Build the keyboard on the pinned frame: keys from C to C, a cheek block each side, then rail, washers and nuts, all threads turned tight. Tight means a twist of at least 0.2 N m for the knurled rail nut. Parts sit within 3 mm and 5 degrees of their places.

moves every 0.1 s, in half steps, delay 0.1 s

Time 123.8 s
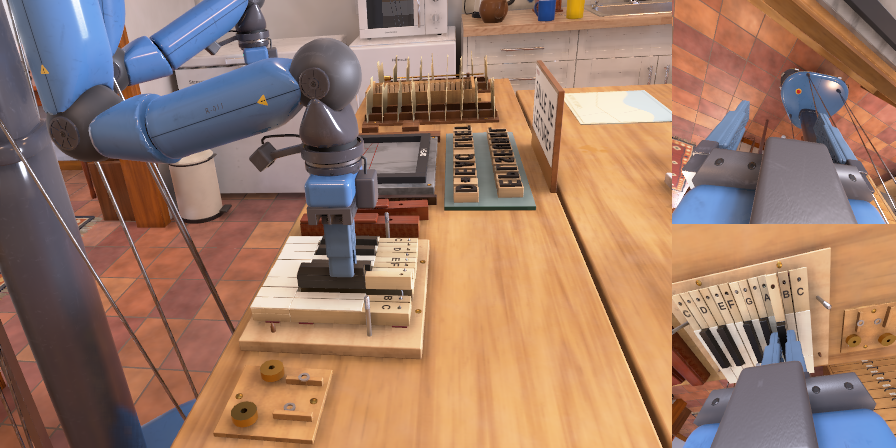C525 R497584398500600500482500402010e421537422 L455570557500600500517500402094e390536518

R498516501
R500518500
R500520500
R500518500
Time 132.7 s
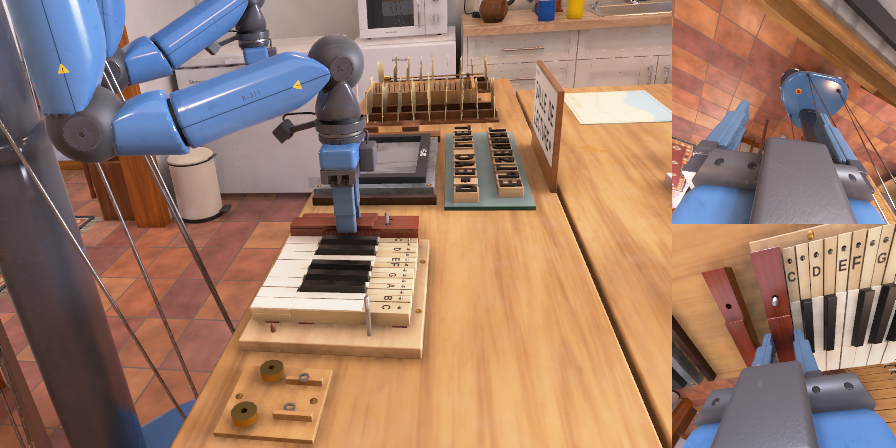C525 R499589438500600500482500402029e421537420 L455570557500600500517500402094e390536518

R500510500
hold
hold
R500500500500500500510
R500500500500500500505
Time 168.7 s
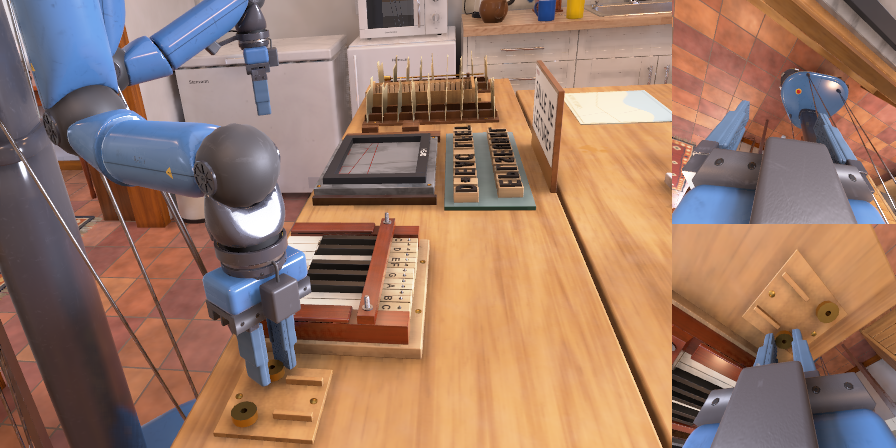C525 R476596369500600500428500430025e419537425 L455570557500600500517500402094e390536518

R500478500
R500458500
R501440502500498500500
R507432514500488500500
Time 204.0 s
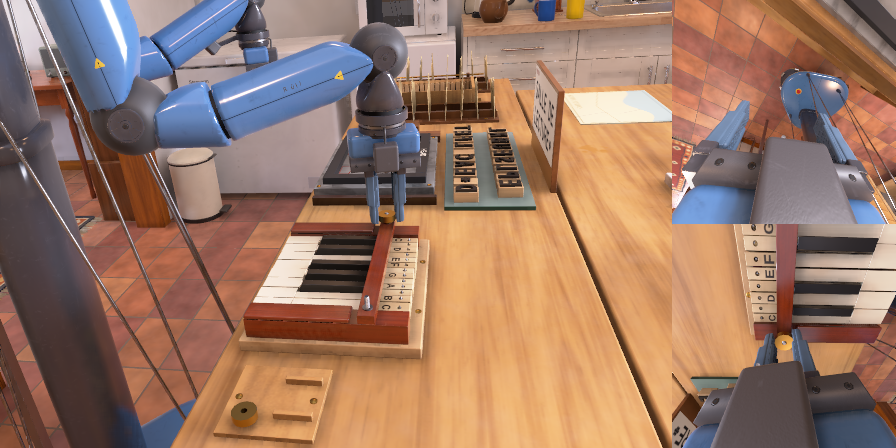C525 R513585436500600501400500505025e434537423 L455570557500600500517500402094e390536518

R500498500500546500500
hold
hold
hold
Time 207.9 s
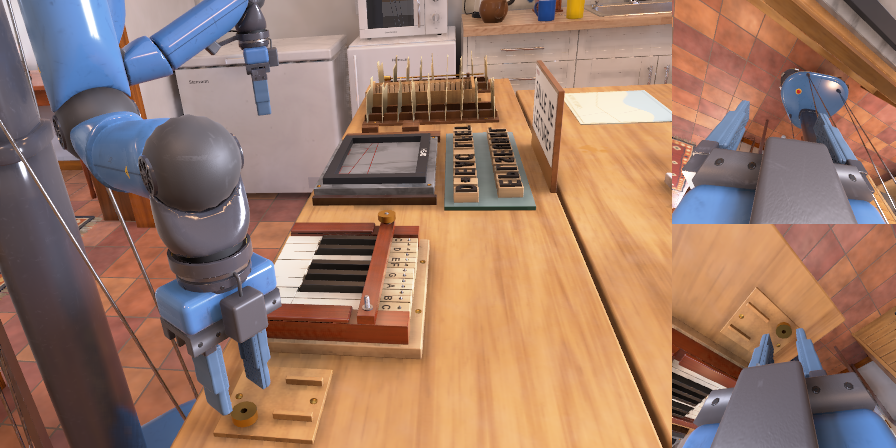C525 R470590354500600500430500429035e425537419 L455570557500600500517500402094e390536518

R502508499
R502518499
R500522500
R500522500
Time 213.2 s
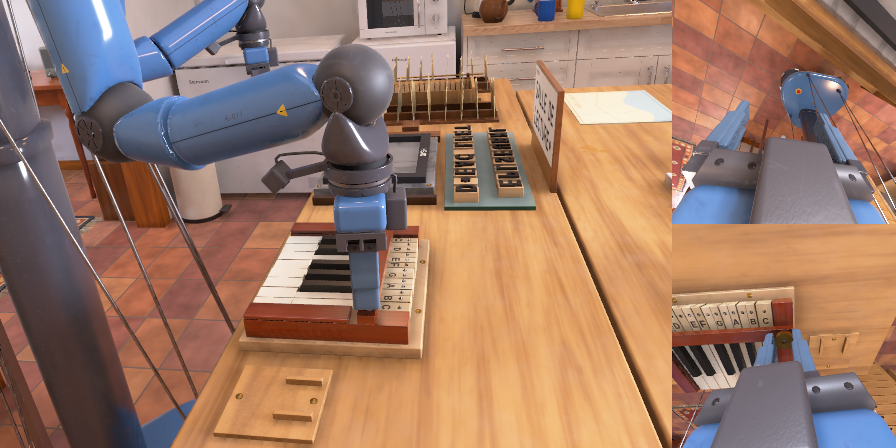C525 R503583381499600500484500401025e432537416 L455570557500600500517500402094e390536518

R498500501500606500500
R498500501500606500500
R500500500500608500500
R500500500500608500500
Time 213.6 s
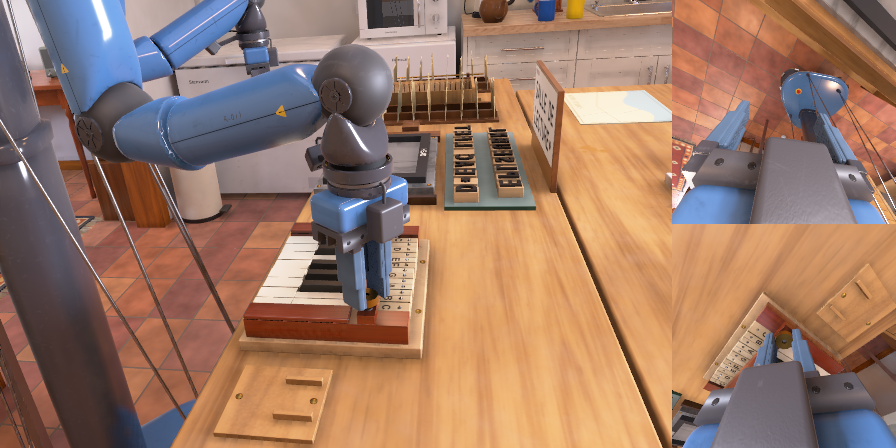C525 R503583381500600501418500443025e432537416 L455570557500600500517500402094e390536518

R500500500500608500500
R500500500500608500500
R500500500500608500500
R500500500500606500500
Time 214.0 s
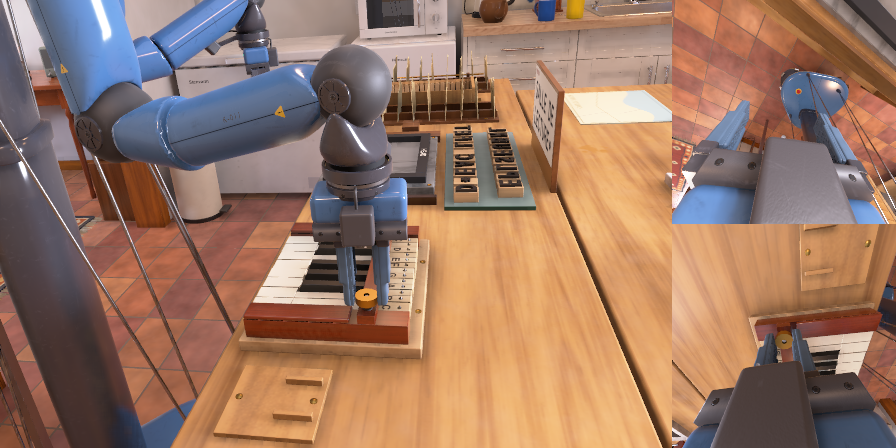C525 R503583381500600501402500521025e432537416 L455570557500600500517500402094e390536518

R500500500500606500500
R500500500500608500500
R500500500500608500500
R500500500500608500500
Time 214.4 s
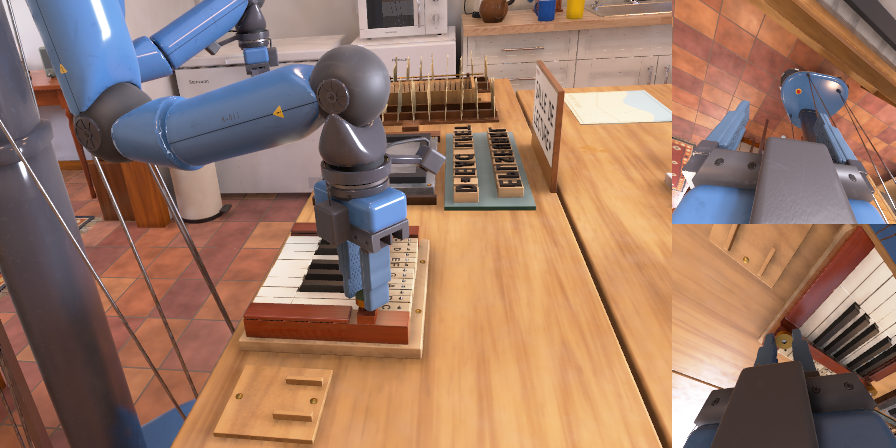C525 R503584381501600500448500586025e432537417 L455570557500600500517500402094e390536518

R500500500500606500500
R500500500500600500510
R500500500500562500507
R500500500500522500500
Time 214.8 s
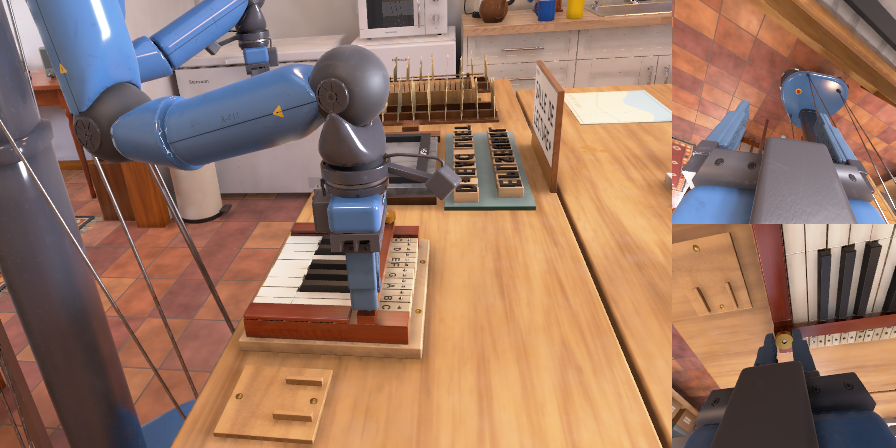C525 R503584381501600500520500598025e432537417 L455570557500600500517500402094e390536518

hold
R500500500500496500500
R500502500500484500500
R500504500500466500500
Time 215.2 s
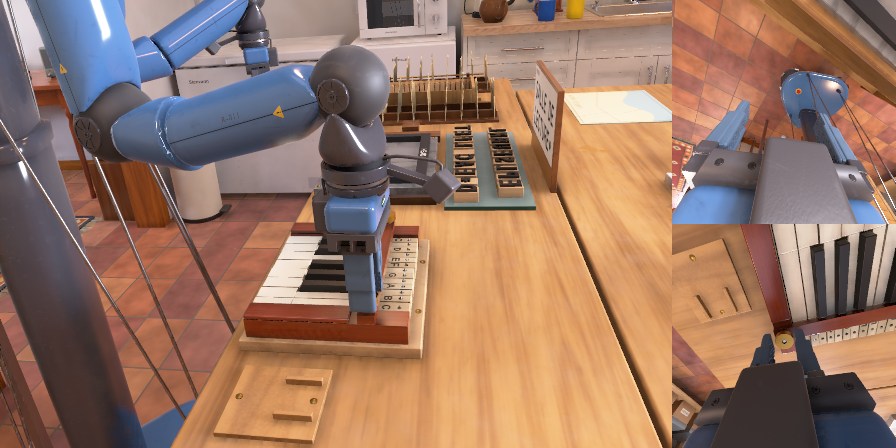C525 R503584381501600500522500598032e432537417 L455570557500600500517500402094e390536518

R500504500500434500500
R500502500500406500500
R500500500500396500500
R500498500500394500500
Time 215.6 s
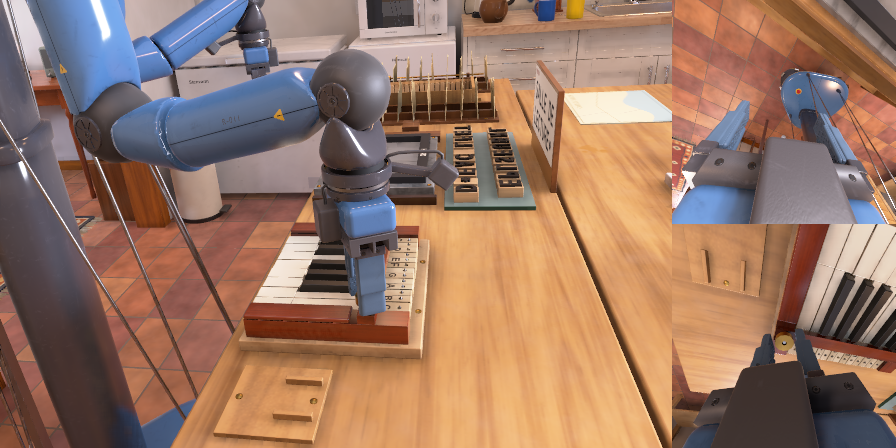C525 R503584381500600500467500594032e432537417 L455570557500600500517500402094e390536518

R500498500500392500500
R500500500500392500500
R500500500500392500500
R500500500500392500500
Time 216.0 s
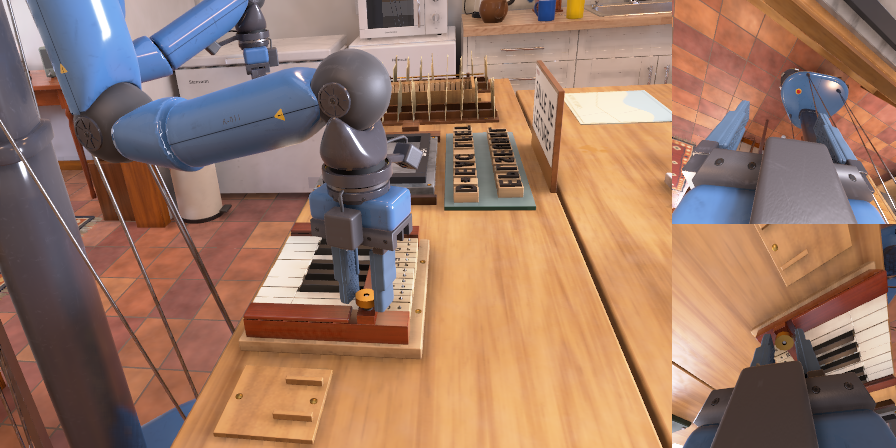C525 R503584382500600500409500541032e432537417 L455570557500600500517500402094e390536518

R500500500500394500500
R500500500500394500500
R500498500500392500500
R500498500500392500500
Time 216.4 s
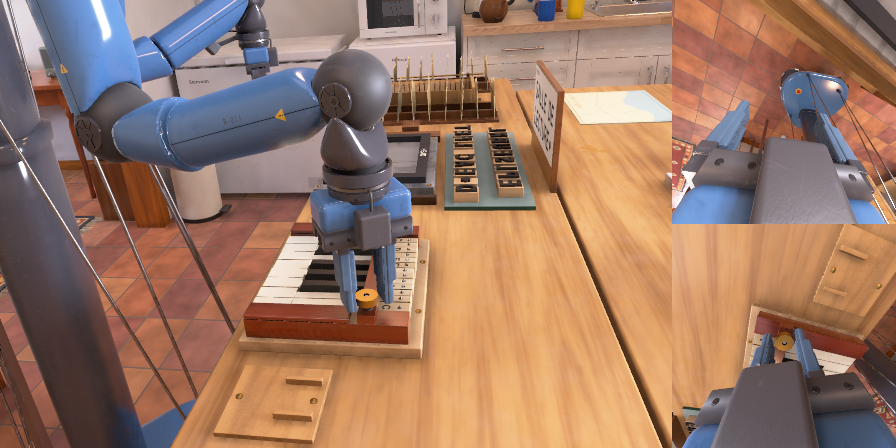C525 R503584381500600500407500462032e432537417 L455570557500600500517500402094e390536518

R500500500500392500500
R500500500501392502500
R500500500500394500500
R500500500500394500500
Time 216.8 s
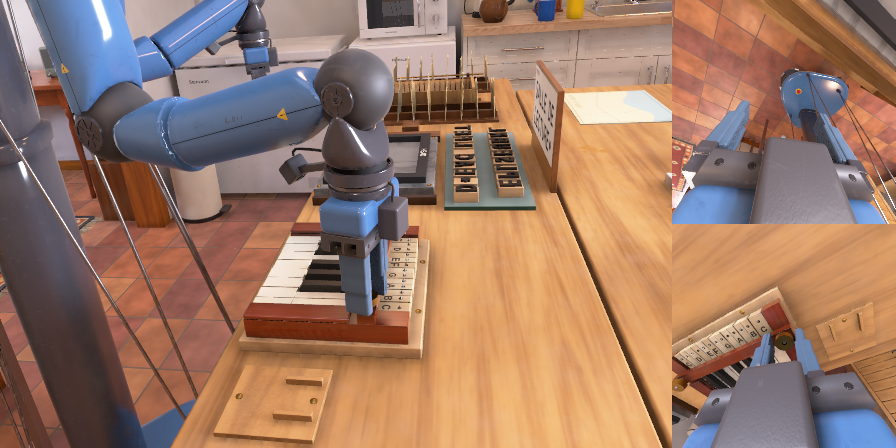C525 R503584381499600500464500407032e432537416 L455570557500600500517500402094e390536518

R497500499500392500500
R499498498500392500500
R500498500500392500500
R500500500500392500500
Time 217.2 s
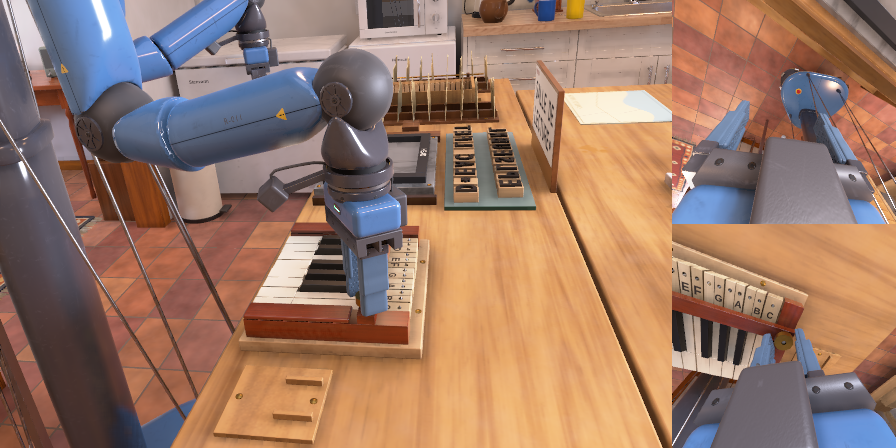C525 R503584381499600500544500410032e432537417 L455570557500600500517500402094e390536518

R500500500500394500500
R500500500500394500500
R500500500500392500500
R500500500500392500500
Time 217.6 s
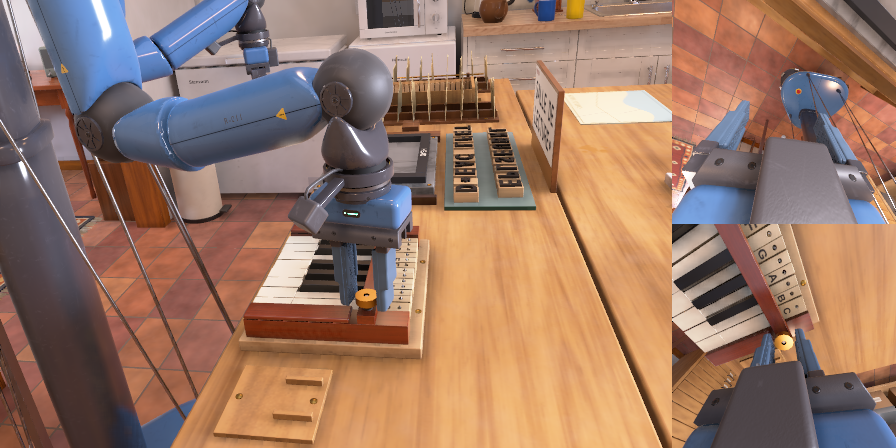C525 R503584381500600500595500470032e432537417 L455570557500600500517500402094e390536518

R500500500500392500500
R500500500500392500500
R500498500500392500500
R500498500500400500500
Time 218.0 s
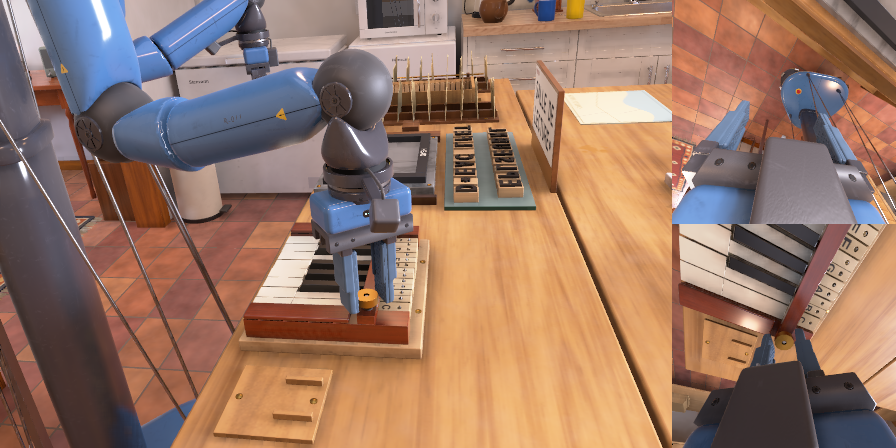C525 R503584381500600500587500549032e432537417 L455570557500600500517500402094e390536518

R498500501500438500500
hold
hold
R500500500502500499487
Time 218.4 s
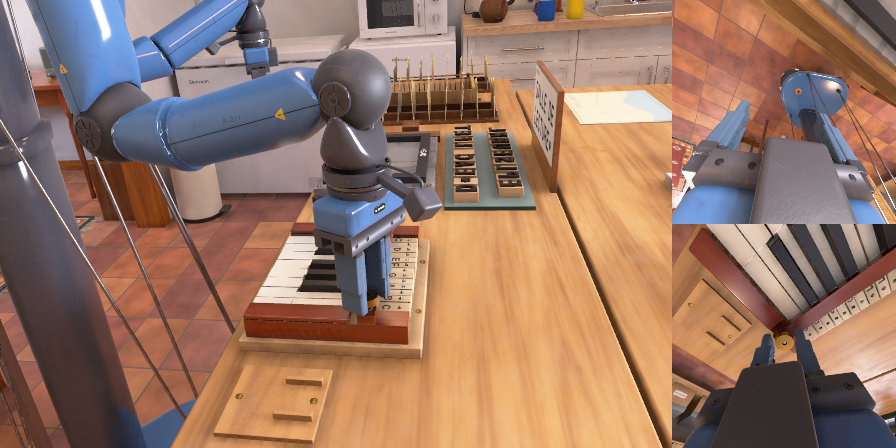C525 R503584381500600499563500578032e432537417 L455570557500600500517500402094e390536518

hold
hold
hold
hold
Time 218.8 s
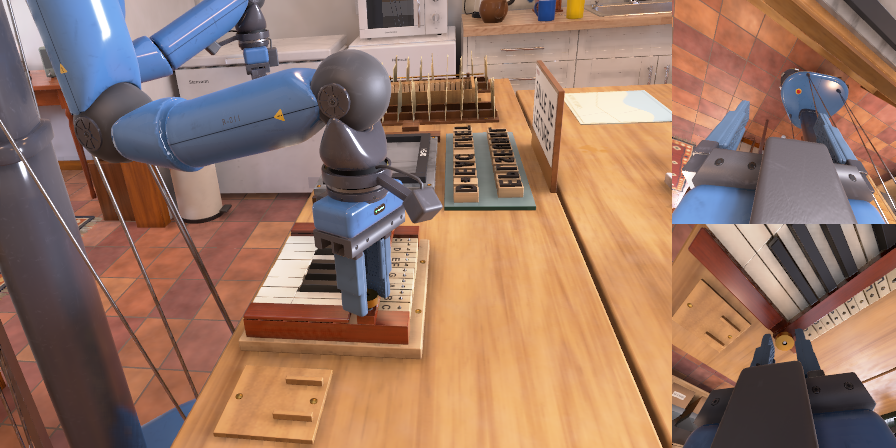C525 R503585381500600500563500578028e432537417 L455570557500600500517500402094e390536518

hold
hold
hold
R500500500498546501500
R500500500498592501500
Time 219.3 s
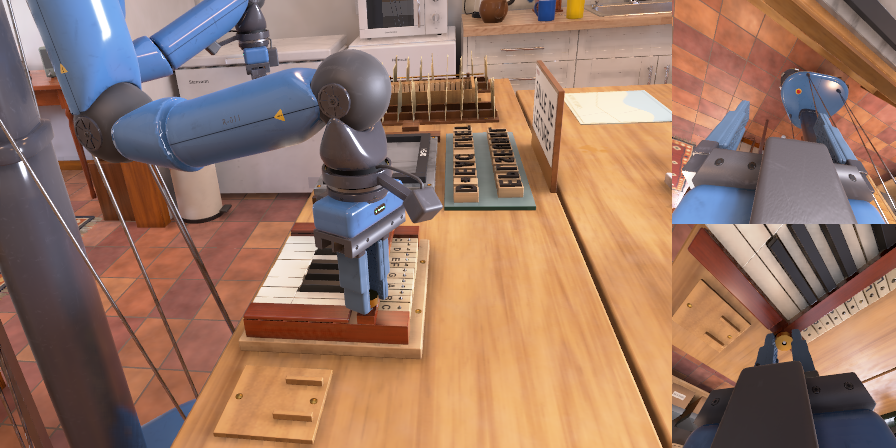C525 R503585381500600500566500575024e432537417 L455570557500600500517500402094e390536518

R500500500500608500500
R500500500500610500500
R500500500498612501500
R500498500500610500500
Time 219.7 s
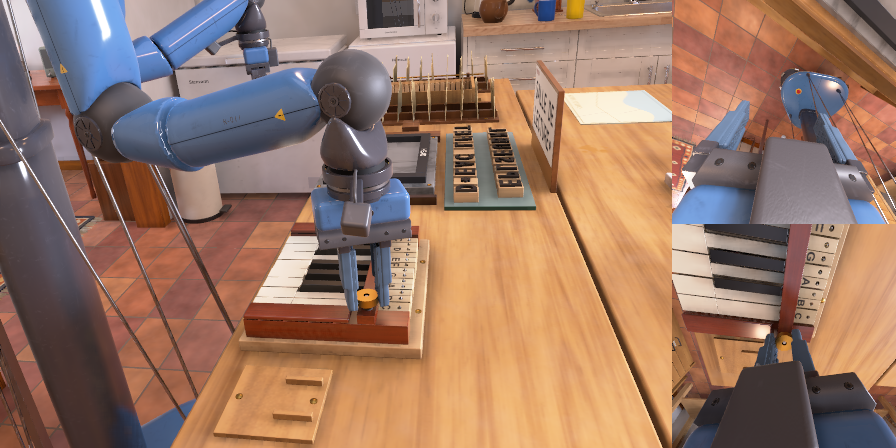C525 R503585381500600500600500503024e432537417 L455570557500600500517500402094e390536518

R500498500500610500500
R500498500500610500500
R500498500500610500500
R500498500500610500500
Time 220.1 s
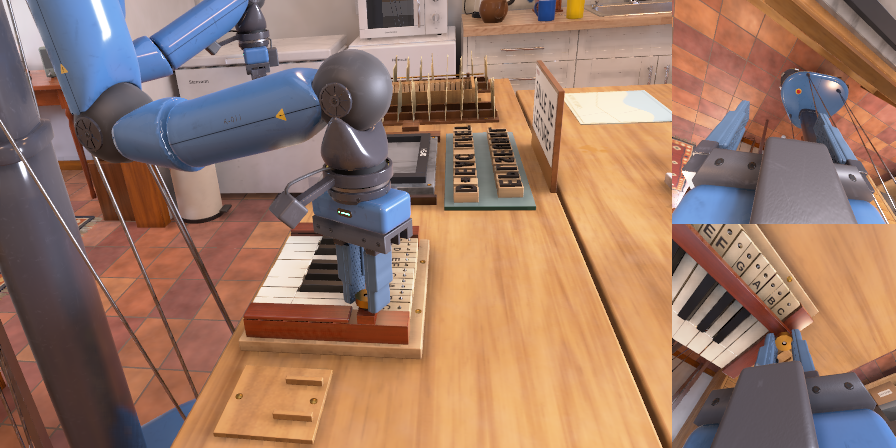C525 R503585381500600500569500428024e432537417 L455570557500600500517500402094e390536518

R500498500500610500500
R500498500500610500500
R500498500500610500500
R500498500500612500500
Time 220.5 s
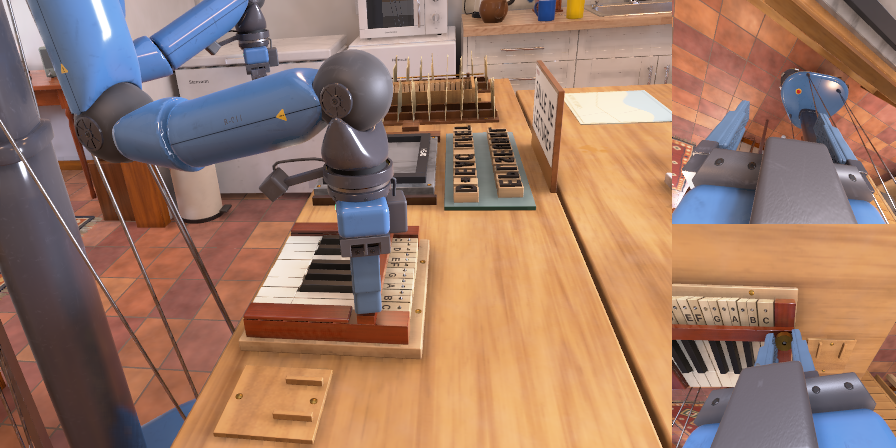C525 R503585381499600500493500400024e432537417 L455570557500600500517500402094e390536518

R500498500500610500500
R500498500500610500500
R500498500500610500500
R500498500500610500500
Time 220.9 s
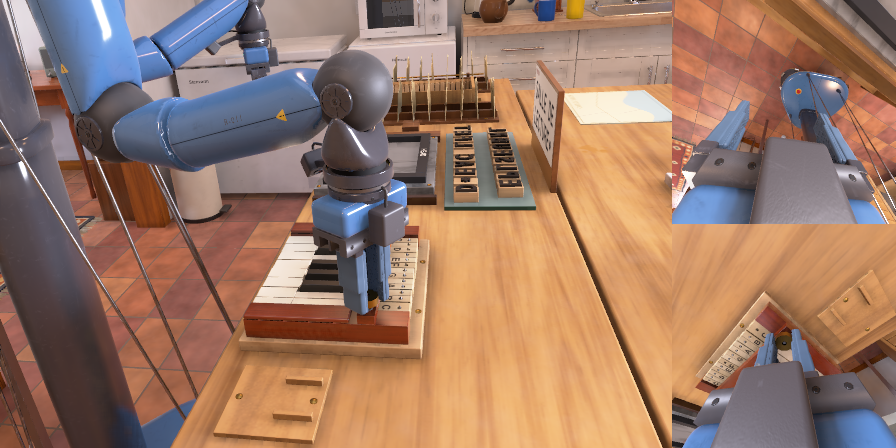C525 R503585382499600500421500438024e432537417 L455570557500600500517500402094e390536518

R500498500500612500500
R500498500500610500500
R500498500500610500500
R500498500500610500500
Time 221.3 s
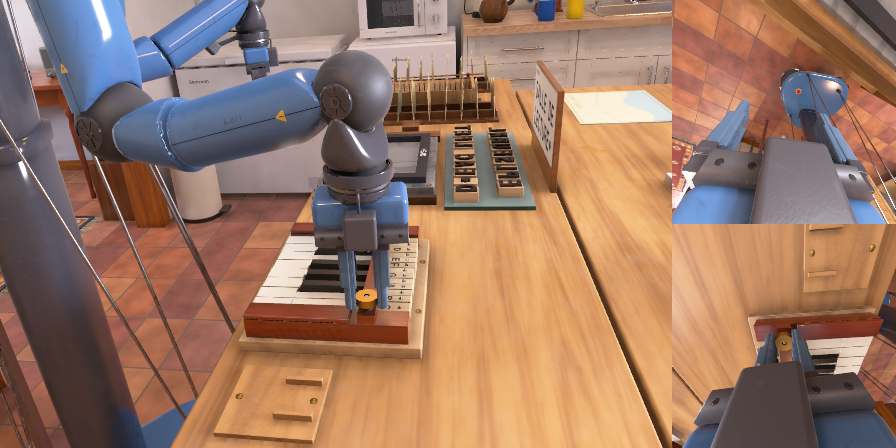C525 R503585382500600501401500517024e432537417 L455570557500600500517500402094e390536518

R500498500500610500500
R500498500500610500500
R500498500500612500500
R500498500500610500500
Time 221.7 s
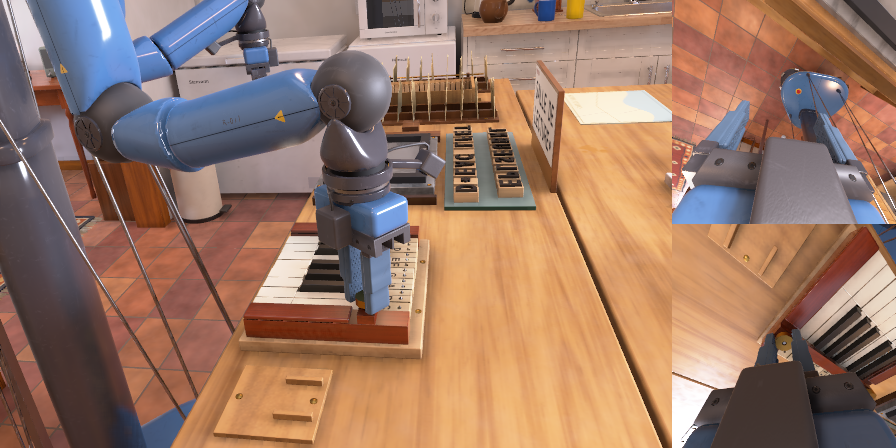C525 R503585382500600501446499584024e432537417 L455570557500600500517500402094e390536518

R500498500500610500500
R500498500498604501510
R500498500498564501508
R500498500500522500500
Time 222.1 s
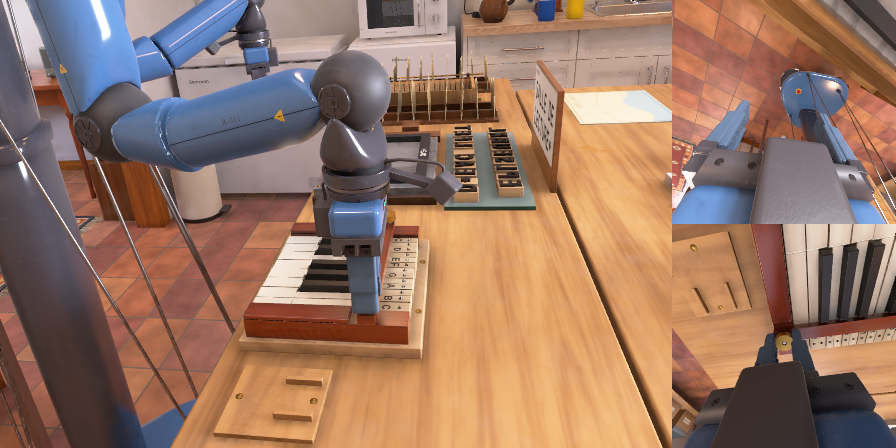C525 R503585381500600500520500598024e432537417 L455570557500600500517500402094e390536518

hold
hold
hold
R500500500500492500500
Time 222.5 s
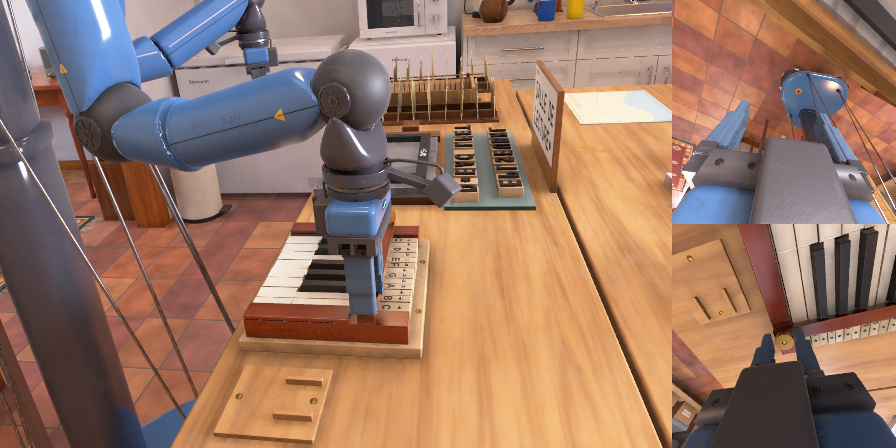C525 R503585381500600500524500597032e432537417 L455570557500600500517500402094e390536518

R500500500500454500500
R500500500500412500500
R500500500500394500500
R498498501500390500500
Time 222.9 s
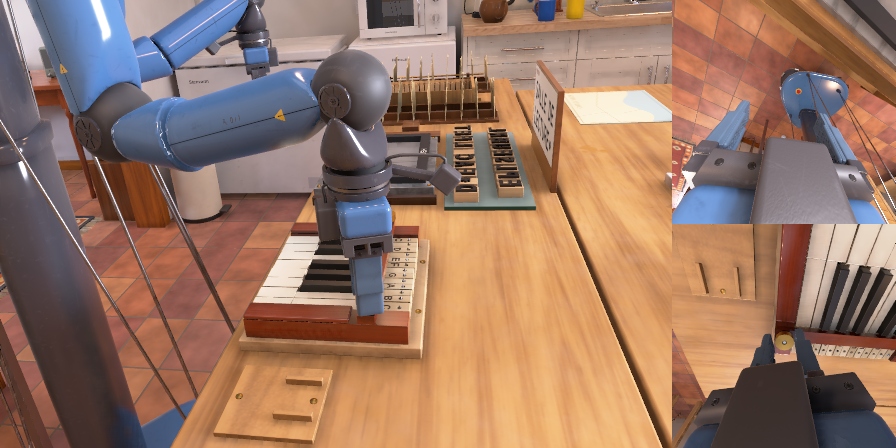C525 R503585381500600500480500598032e432537417 L455570557500600500517500402094e390536518

R498498501500390500500
R500500500500390500500
R500500500500390500500
R500500500500390500500
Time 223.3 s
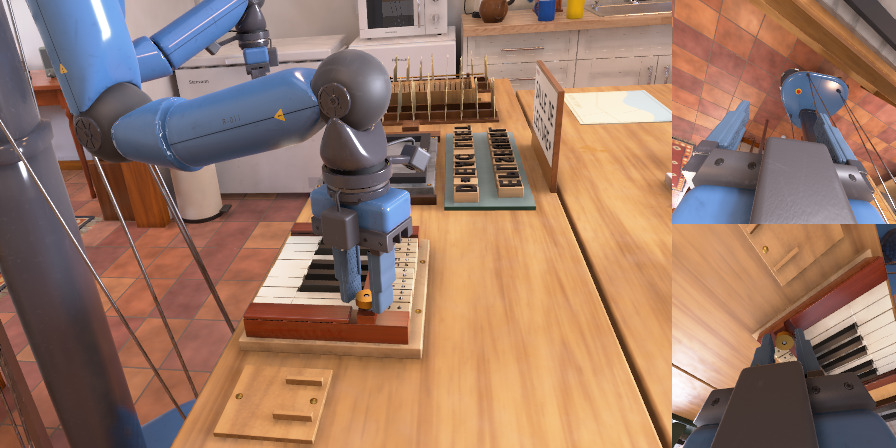C525 R503585381500600500414500551032e432537417 L455570557500600500517500402094e390536518

R500500500500390500500
R500500500500390500500
R500498500500388500500
R500498500501388502500
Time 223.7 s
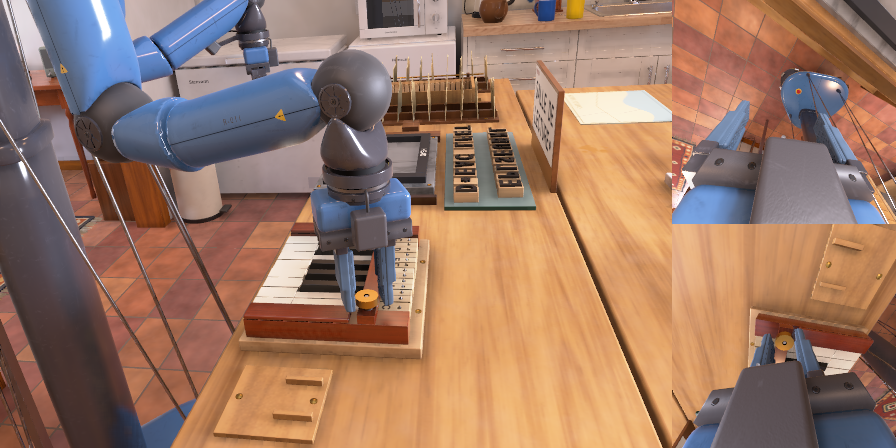C525 R503585382500600500404500471032e432537417 L455570557500600500517500402094e390536518

R500500500501390502500
R500500500500390500500
R500500500500390500500
R498500501500390500500
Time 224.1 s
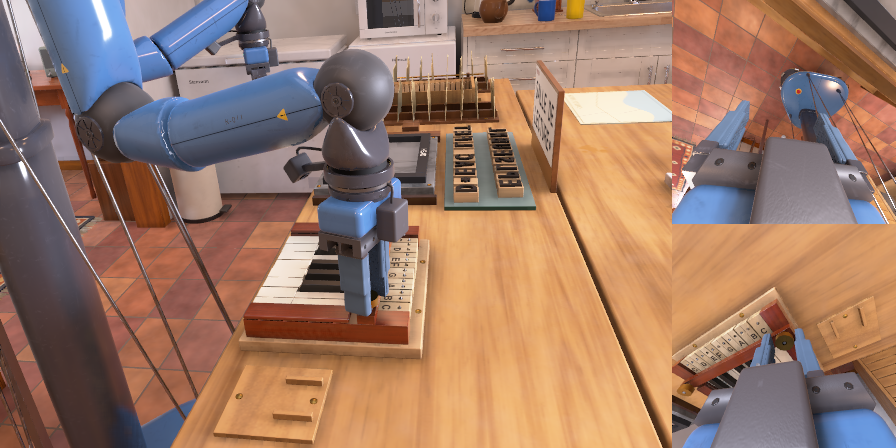C525 R503585381499600500458500409032e432537416 L455570557500600500517500402094e390536518

R497500499500390500500
R499498498500390500500
R500498500500390500500
R500500500500390500500
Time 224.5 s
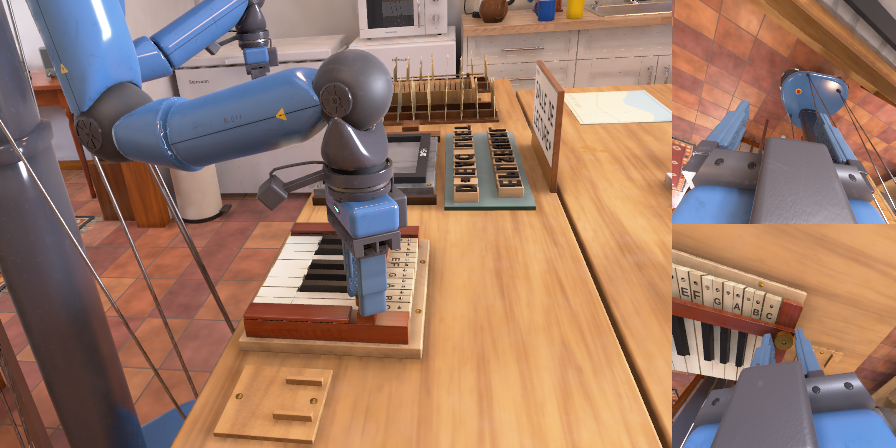C525 R503584381499600500539500408032e432537417 L455570557500600500517500402094e390536518

R500500500500390500500
R500500500500390500500
R500500500500390500500
R500500500500390500500
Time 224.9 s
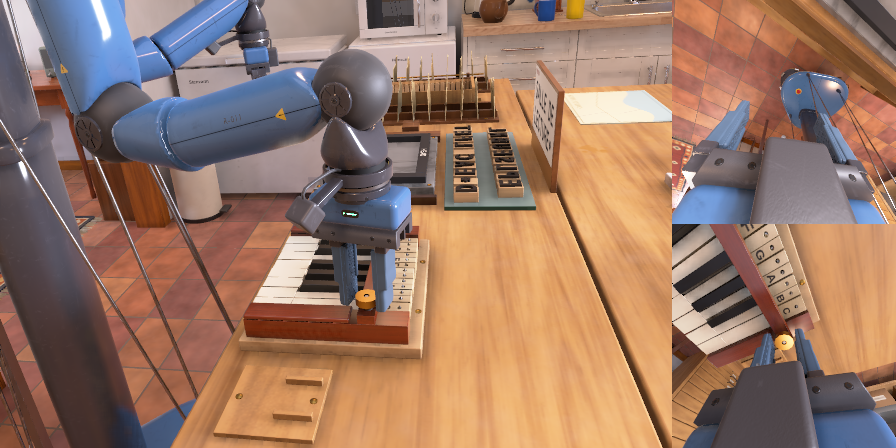C525 R503585381500600500594500467032e432537417 L455570557500600500517500402094e390536518

R500500500500390500500
R500498500500390500500
R500498500500390500500
R500500500500398500500
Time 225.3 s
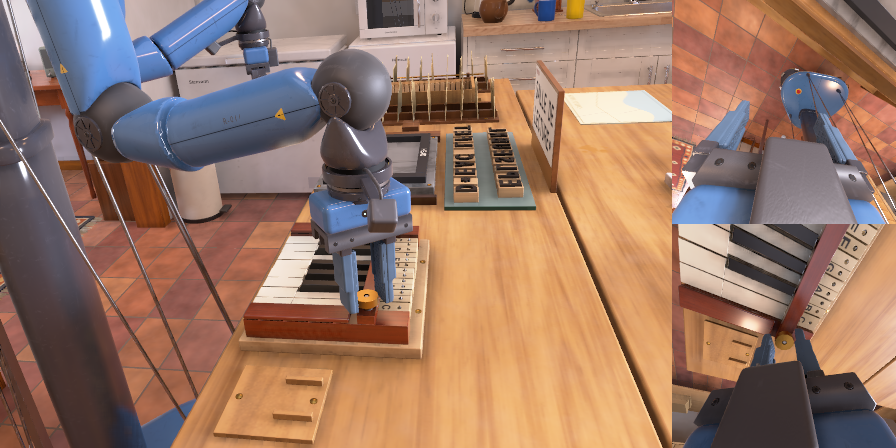C525 R503584381500600499588500548032e432537417 L455570557500600500517500402094e390536518

R500500500500436500500
hold
hold
R500500500500500500488
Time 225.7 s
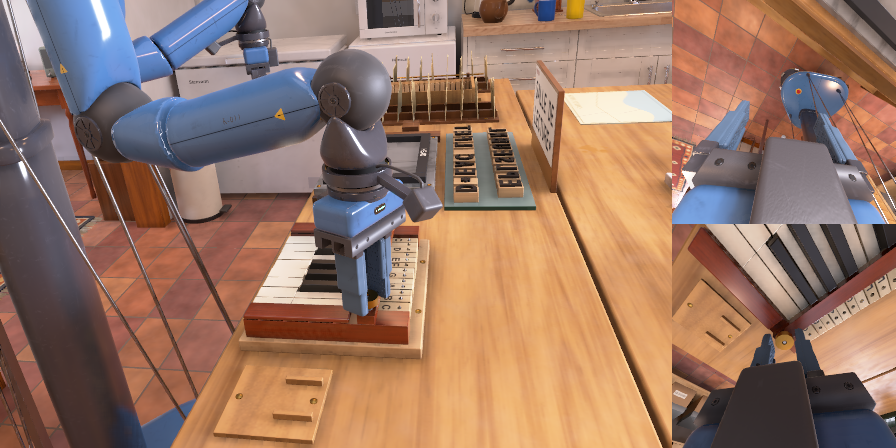C525 R503585381500600500563500577032e432537417 L455570557500600500517500402094e390536518

hold
hold
R500500500
hold
hold
R500500500500500500494
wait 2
R500500500500546500500
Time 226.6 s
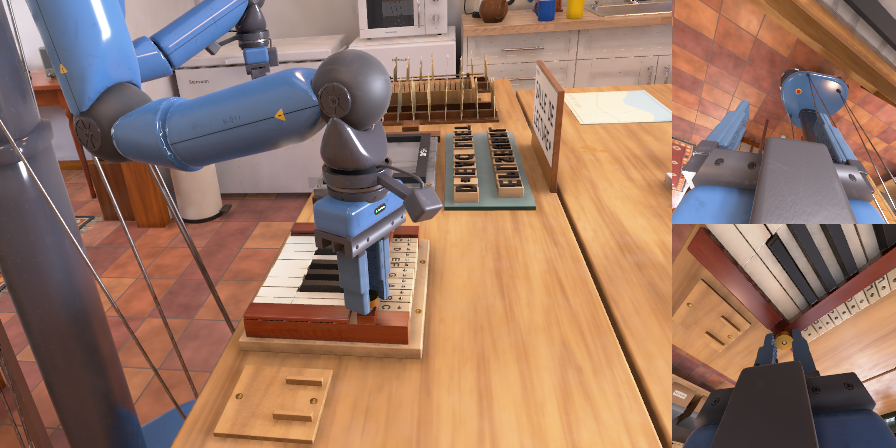C525 R503585381500600500563500577025e432537417 L455570557500600500517500402094e390536518

R500500500500592500500
R500500500500610500500
R500500500500610500500
R500500500500610500500
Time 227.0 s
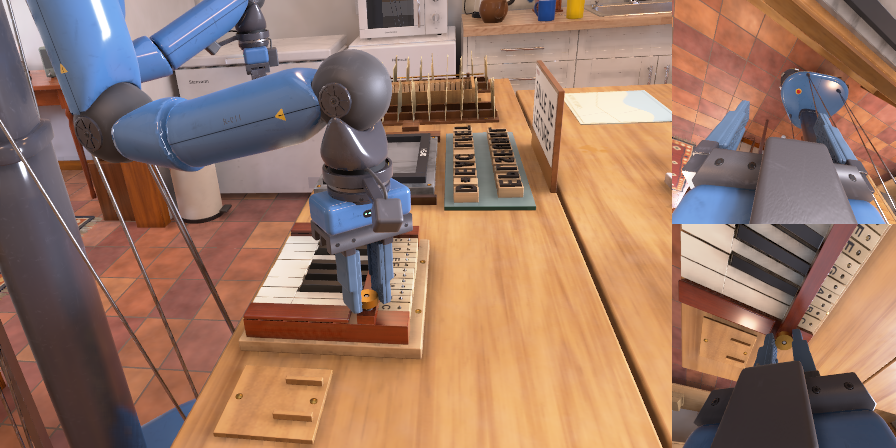C525 R503585381500600500594500533025e432537417 L455570557500600500517500402094e390536518

R500500500500610500500
R500500500500610500500
R500500500500610500500
R500500500500610500500
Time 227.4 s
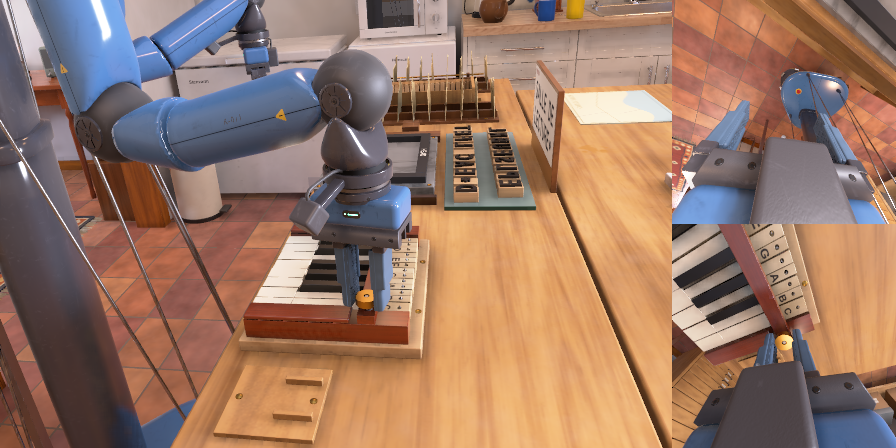C525 R503585381500600500588500453025e432537417 L455570557500600500517500402094e390536518

R500500500500610500500
R500500500500612500500
R500500500500612500500
R500500500500610500500
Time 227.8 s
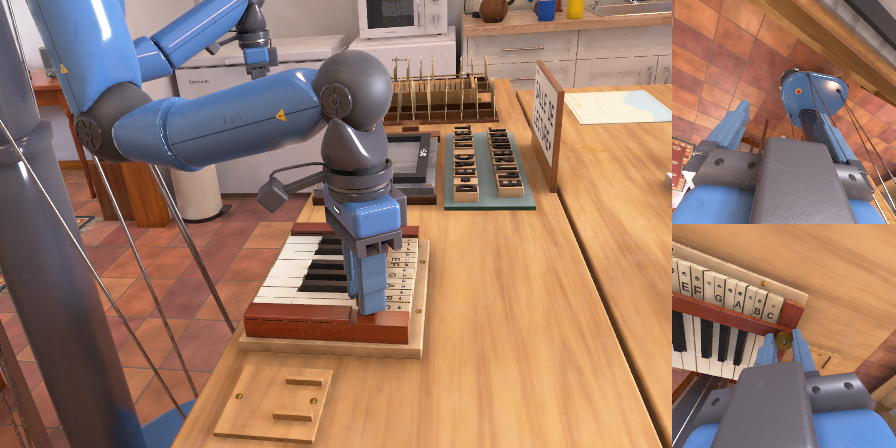C525 R503585381500600500524500403025e432537417 L455570557500600500517500402094e390536518

R500500500500610500500
R500500500500610500500
R500500500500610500500
R500500500500610500500
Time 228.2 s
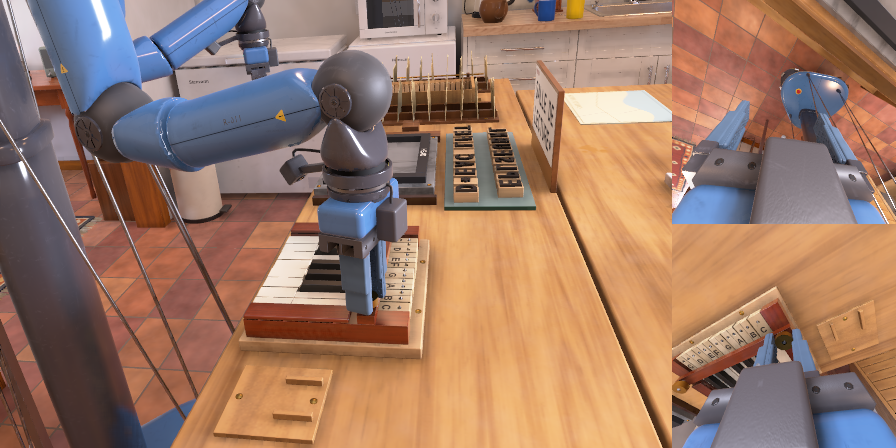C525 R503585382500600500444500417025e432537417 L455570557500600500517500402094e390536518

R500500500500610500500
R500500500500610500500
R500500500500610500500
R499500498500610500500
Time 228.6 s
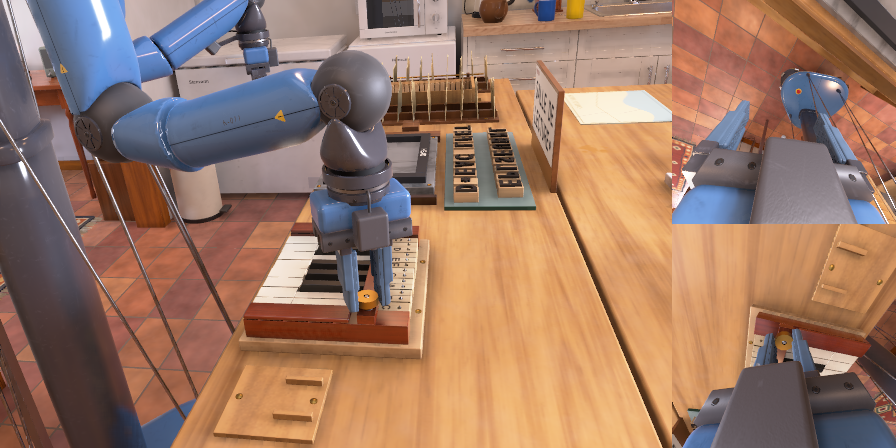C525 R503585382500600501401500486025e432537417 L455570557500600500517500402094e390536518

R499500498500610500500
R499500498500610500500
R500500500500612500500
R500500500500610500500
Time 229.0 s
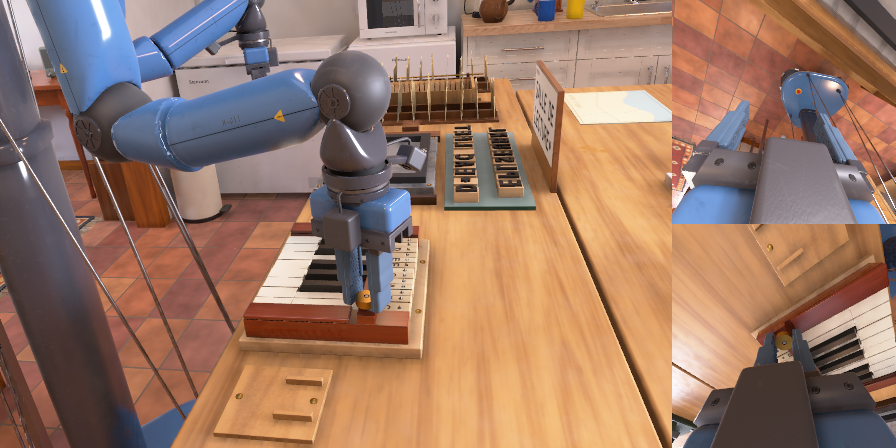C525 R503585382501600500423500564025e432537417 L455570557500600500517500402094e390536518

R499500498500610500500
R499500498500610500500
R499498498500604500510
R500498500500564500506
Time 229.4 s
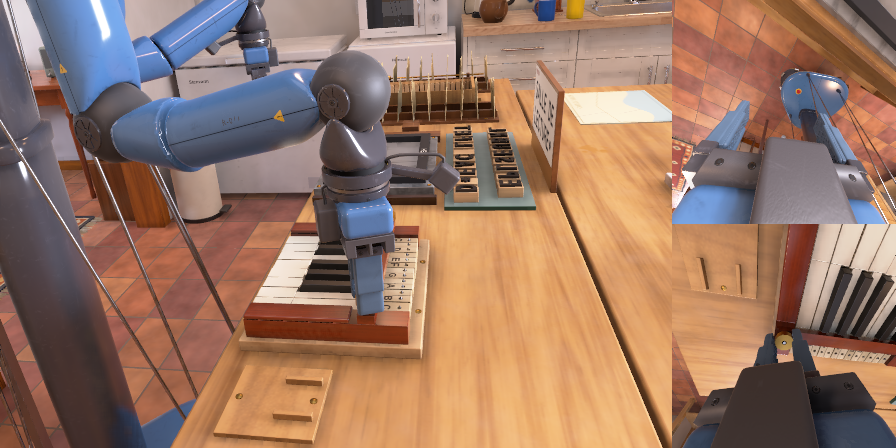C525 R503585381501600500495500600025e432537417 L455570557500600500517500402094e390536518

R500498500500522500500
hold
R500500500500492500500
R500500500500454500500
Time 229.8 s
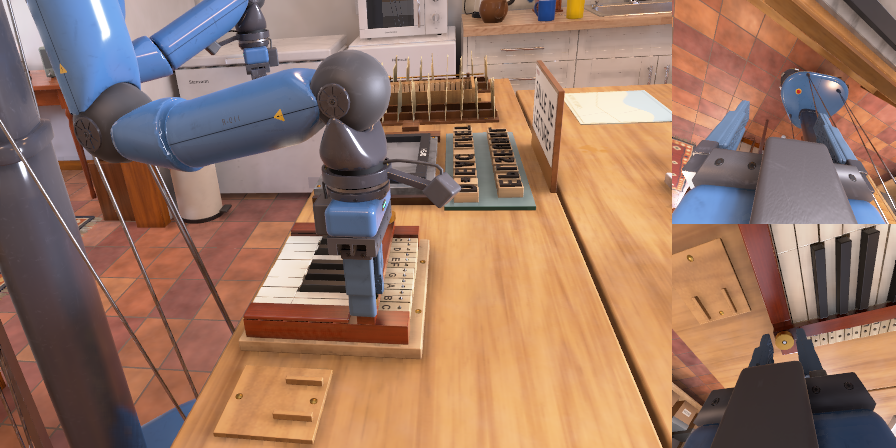C525 R503585381501600500524500597031e432537417 L455570557500600500517500402094e390536518

R500500500500412500500
R500500500500392500500
R498500501500390500500
R498500501500390500500
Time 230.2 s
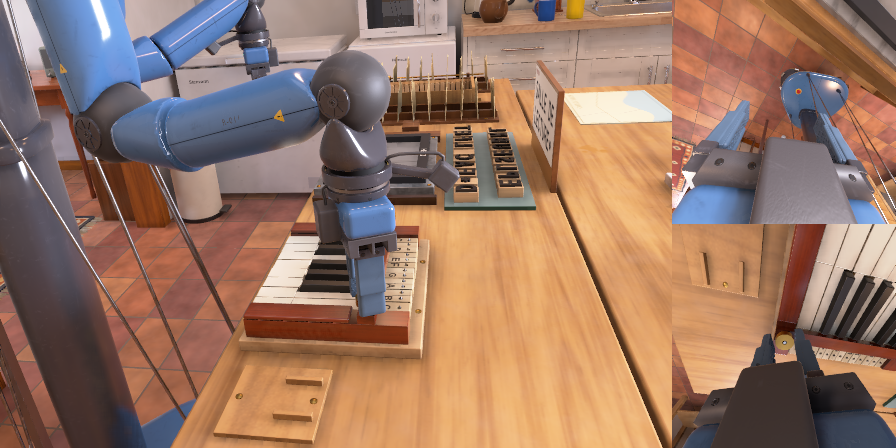C525 R503585381501600500470500595031e432537417 L455570557500600500517500402094e390536518

R500500500500390500500
R500498500500390500500
R500498500500390500500
R500500500500390500500
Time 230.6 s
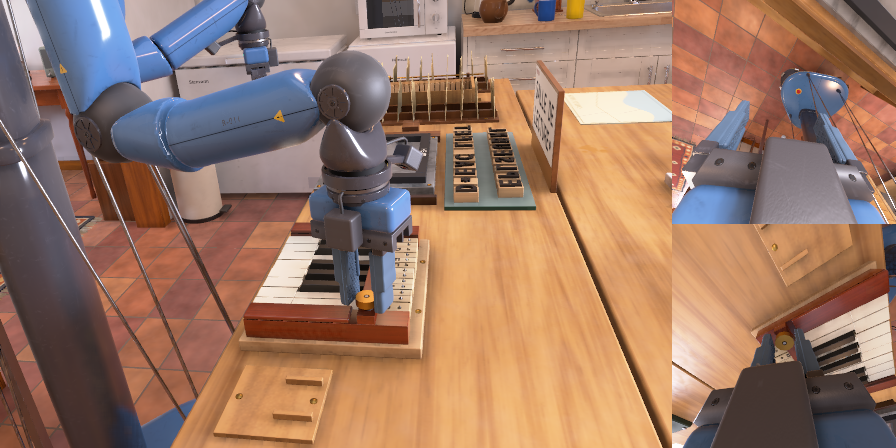C525 R503585381500600501409500541031e432537417 L455570557500600500517500402094e390536518

R500500500500390500500
R500500500500390500500
R500500500500390500500
R500500500500390500500
